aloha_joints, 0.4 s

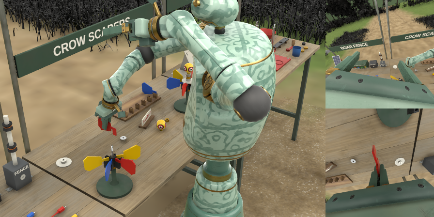R joints 69 19 -87 91 89 -110 144, 473 -85 195, 21 -15 -96, 59 81 0, 3. L joints 34 110 21 130 -81 55 -14, 348 257 736, 84 -44 -32, -54 -73 -42, 110. Torso joints 469. Base. Camera 197 1505 1221, 2 -86 -51, -100 -2 0
[0.602, 1.925, 0.359, 2.268, -1.407, 0.967, -0.239, 1.00, 1.199, 0.336, -1.518, 1.590, 1.547, -1.921, 2.513, 0.03, 0.469, 0.000, 0.000, 0.000]

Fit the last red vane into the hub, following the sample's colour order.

[0.600, 1.926, 0.361, 2.269, -1.405, 0.965, -0.238, 1.00, 1.205, 0.065, -1.528, 1.334, 1.535, -1.917, 2.529, 0.00, 0.469, 0.000, 0.000, 0.000]
